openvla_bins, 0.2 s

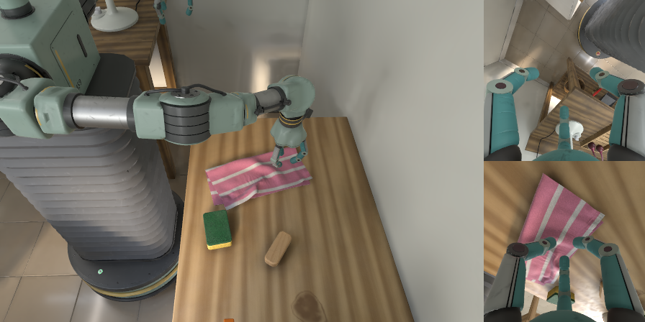R 124 -9 945, 0 63 78, 33 73 -60, 32, tips 0 -24 147, 21 12 147, -21 12 147. L -226 -480 1051, 0 63 77, -40 71 -58, 89, tips 0 53 147, 45 -26 147, -46 -27 147. Camera 1602, 0 -63 -77

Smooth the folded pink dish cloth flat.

138 129 130 135 136 121 57 128 128 128 128 128 128 128 128 128 128 128 128 128 128 128 161 128 128 128 128 128 128 128 128 128
